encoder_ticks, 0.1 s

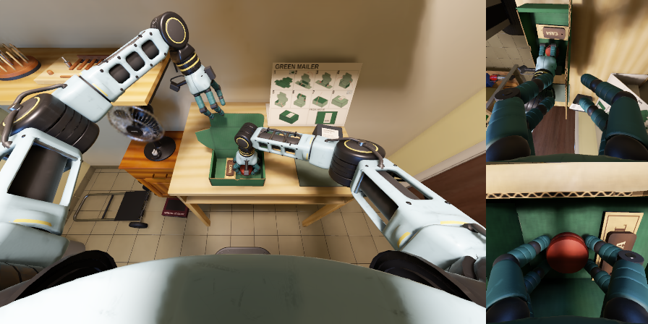R joints 64 10 -93 68 68 -75 -27, 481 -14 892, 0 0 -100, 2 100 0, 43, tips 19 -29 131, 19 30 131, -19 30 131, -19 -29 131. L joints 84 28 -72 69 99 -90 -138, 562 89 1158, -7 -37 -92, 100 -1 -7, 34, tips 19 25 131, 19 -25 131, -19 -25 131, -19 26 131. Torso joints 838. Base. Head 0 58. Camera 124 1 1523, 53 0 -85, 0 -100 0
2779,2164,994,2827,2823,1199,1739,43,19,-29,131,19,30,131,-19,30,131,-19,-29,131,3003,2361,1224,2831,3173,1020,473,34,19,25,131,19,-25,131,-19,-25,131,-19,26,131,838,0,0,2048,2049,2707

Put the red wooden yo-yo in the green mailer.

2819,2201,1021,2913,2843,1139,1769,48,19,-31,131,19,32,131,-19,32,131,-19,-31,131,2980,2353,1216,2835,3160,1043,476,26,19,21,131,19,-20,131,-19,-19,131,-19,21,131,838,0,0,2048,2049,2707
